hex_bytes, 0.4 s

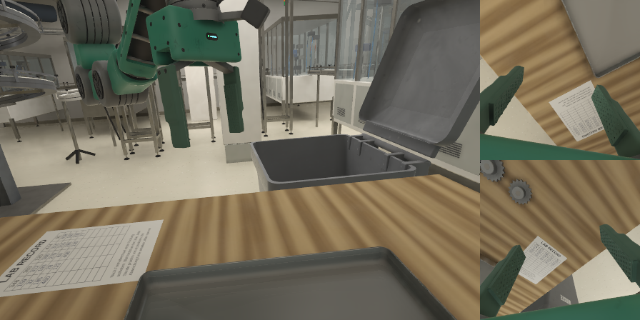R -486 19 229, 3 100 1, -89 2 46, 104. L -44 77 339, 5 99 -10, -62 -5 -78, 94. Camera 1157, -2 33 94, 100 6 0

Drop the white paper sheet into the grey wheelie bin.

8008008008008008000004C19A793978FA4E8F72EC
